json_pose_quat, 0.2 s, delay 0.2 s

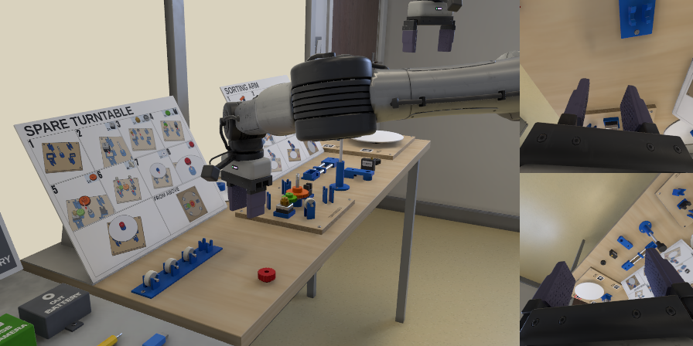R 532 101 1175, 0 0 -100, 0 100 0, 94. L 401 613 881, 0 0 -100, 94 35 0, 44. Base. Camera -443 905 1217, 90 -34 -29, -36 -93 -1
{"right": {"position": [0.532, 0.101, 1.175], "rotation": [0.000, 0.000, -1.000, -0.001], "gripper": 0.094}, "left": {"position": [0.401, 0.613, 0.881], "rotation": [0.002, 0.569, 0.822, -0.002], "gripper": 0.044}, "base": [0.000, 0.000, 0.000]}

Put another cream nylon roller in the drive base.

{"left": {"position": [0.371, 0.703, 0.881], "rotation": [0.003, 0.467, 0.884, 0.001]}}
